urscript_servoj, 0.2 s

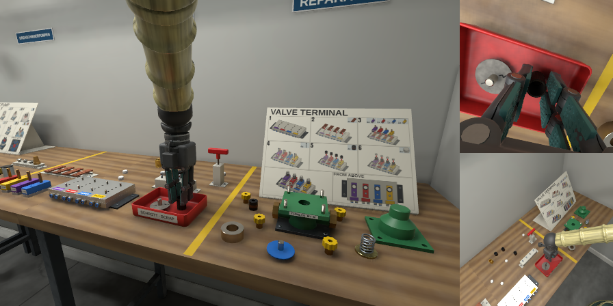R joints 141 -11 34 83 -16 -60 31, 742 176 47, 0 0 -100, 18 -98 -1, 23. Torso joints 417. Base. Camera 313 -227 321, 84 48 -26, 50 -87 -1
servoj([2.4592, -0.1871, 0.6008, 1.4467, -0.2711, -1.0448, 0.5405])
rq_move(203)
set_torso([0.417])
set_base([0.000, 0.000, 0.0000])

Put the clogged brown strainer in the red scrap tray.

servoj([2.4582, -0.1873, 0.6005, 1.4459, -0.2711, -1.0450, 0.5402])
rq_move(166)
set_base([0.000, 0.000, 0.0003])
